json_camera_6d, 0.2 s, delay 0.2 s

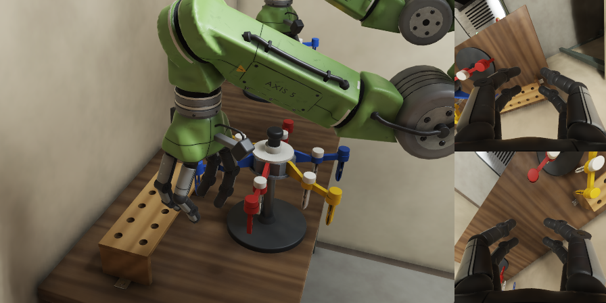R 102 -182 1045, -3 86 51, -89 21 -40, 44, tips 18 -30 146, 18 30 147, -18 30 146, -18 -29 146. L -42 72 671, -3 85 53, -70 36 -62, 31, tips 18 23 147, 18 -24 147, -18 -23 146, -18 23 147. Base. Camera 647, 3 -85 -52
{"right": {"position": [0.102, -0.182, 1.045], "rotation": [0.452, 0.472, -0.757, -0.891, 0.207, -0.403], "gripper": 0.044, "thumb": [0.018, -0.030, 0.146], "index": [0.018, 0.030, 0.147], "middle": [-0.018, 0.030, 0.146], "ring": [-0.018, -0.029, 0.146]}, "left": {"position": [-0.042, 0.072, 0.671], "rotation": [0.717, 0.388, -0.579, -0.696, 0.361, -0.621], "gripper": 0.031, "thumb": [0.018, 0.023, 0.147], "index": [0.018, -0.024, 0.147], "middle": [-0.018, -0.023, 0.146], "ring": [-0.018, 0.023, 0.147]}, "base": [0.000, 0.000, 0.000]}

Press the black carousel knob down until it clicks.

{"right": {"position": [0.107, -0.210, 1.120], "rotation": [0.513, 0.466, -0.721, -0.858, 0.244, -0.453], "gripper": 0.044, "thumb": [0.018, -0.030, 0.147], "index": [0.018, 0.030, 0.146], "middle": [-0.018, 0.029, 0.146], "ring": [-0.018, -0.029, 0.146]}, "left": {"position": [-0.042, 0.072, 0.671], "rotation": [0.718, 0.387, -0.579, -0.696, 0.361, -0.621], "gripper": 0.031, "thumb": [0.018, 0.024, 0.147], "index": [0.018, -0.023, 0.146], "middle": [-0.018, -0.023, 0.146], "ring": [-0.018, 0.023, 0.147]}, "base": [0.000, 0.000, 0.000]}
